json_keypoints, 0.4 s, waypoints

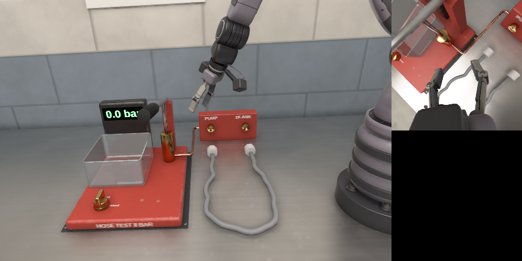R 415 179 210, 43 14 -89, 20 -98 -6, 50. Camera -89 667 461, 67 -62 -42, -70 -72 -5
{"arm": {"points": [363.6, 162.6, 316.9, 408.6, 213.4, 212.0, 422.3, 145.1, 208.0]}}

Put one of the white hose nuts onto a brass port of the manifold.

{"arm": {"points": [392.3, 163.3, 265.6, 452.5, 192.0, 159.9, 435.1, 124.6, 154.7]}}
